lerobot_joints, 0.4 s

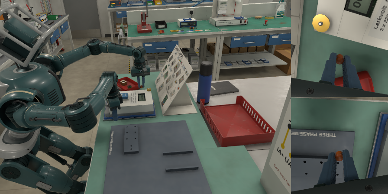R joints 104 38 -96 113 -79 88 65, 400 -121 87, 0 0 -100, -15 99 0, 14. L joints 103 26 -104 66 105 -87 -56, 579 175 87, 0 0 -100, -100 7 0, 14. Torso joints 265. Base. Camera 418 -1020 710, 13 85 -51, 98 -18 -5
{"right_j1.pos": 104.3, "right_j2.pos": 38.0, "right_j3.pos": -96.4, "right_j4.pos": 113.1, "right_j5.pos": -78.9, "right_j6.pos": 87.8, "right_j7.pos": 65.3, "right_grip.pos": 13, "left_j1.pos": 103.5, "left_j2.pos": 25.6, "left_j3.pos": -104.3, "left_j4.pos": 65.6, "left_j5.pos": 104.6, "left_j6.pos": -87.5, "left_j7.pos": -56.1, "left_grip.pos": 13, "t1.pos": 265.4, "forward.pos": 0.0, "left.pos": 0.0, "turn_left.pos": 0.0}

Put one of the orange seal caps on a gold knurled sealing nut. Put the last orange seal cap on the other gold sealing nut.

{"right_j1.pos": 105.4, "right_j2.pos": 25.7, "right_j3.pos": -91.8, "right_j4.pos": 103.5, "right_j5.pos": -75.5, "right_j6.pos": 91.6, "right_j7.pos": 45.8, "right_grip.pos": 0, "left_j1.pos": 106.2, "left_j2.pos": 14.0, "left_j3.pos": -104.4, "left_j4.pos": 49.4, "left_j5.pos": 108.8, "left_j6.pos": -92.5, "left_j7.pos": -35.5, "left_grip.pos": 0, "t1.pos": 265.6, "forward.pos": 0.0, "left.pos": 0.0, "turn_left.pos": 0.0}
